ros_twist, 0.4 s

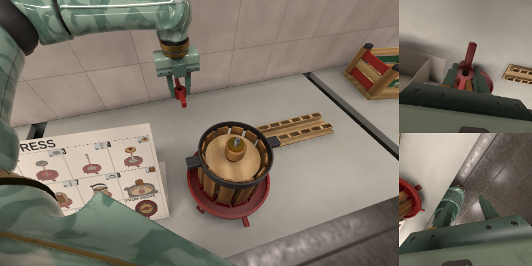R 368 -329 1105, 0 0 -100, -1 -100 0, 60. L 474 268 1092, 1 0 -100, 65 -76 1, 35. Base. Head 25 52. Camera 113 32 1434, 56 26 -79, 43 -90 0

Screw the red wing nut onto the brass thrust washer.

right_twist: {linear: {x: 0.000, y: 0.000, z: 0.000}, angular: {x: 0.00, y: 0.00, z: 0.00}}
right_gripper: {position: 0.060}
left_twist: {linear: {x: -0.082, y: -0.225, z: 0.110}, angular: {x: 0.01, y: 0.03, z: -1.54}}
left_gripper: {position: 0.025}
cmd_vel: {linear: {x: 0.000, y: 0.000}, angular: {z: 0.000}}
head: {pan: 0.00, tilt: 0.00}
